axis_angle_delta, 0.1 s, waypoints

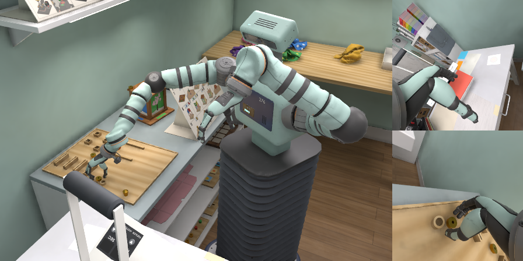R 643 -315 29, 0 0 -100, 90 -43 0, 35, tips 12 15 104, 20 64 106, 6 63 105. L 470 261 512, 0 0 -100, -100 0 0, 81, tips 13 10 103, 18 -89 104, 3 -90 105. Base. Camera 952 886 1036, -46 -69 -55, -83 55 0

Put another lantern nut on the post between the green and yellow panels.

right position: 0.0 0.0 -0.7; rotation: -0.01 -0.13 -0.99 0.4; gripper: 3.6; thumb: 0.0 0.0 0.0; middle: 0.0 0.0 0.0
left position: 0.0 -0.1 0.0; rotation: 0.27 0.85 0.45 0.2
base: 0.0 0.0 0.0
